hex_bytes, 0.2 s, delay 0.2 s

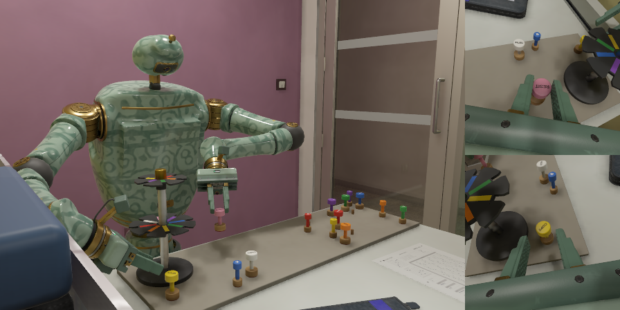R -169 356 740, 65 59 48, 59 0 -81, 40. L -38 320 991, 9 59 -80, -99 0 -11, 26. Base. Camera 458, 0 18 98, 100 1 0

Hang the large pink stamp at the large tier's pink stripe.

800800800800800800A3C833A3D797800800800C7A800800800
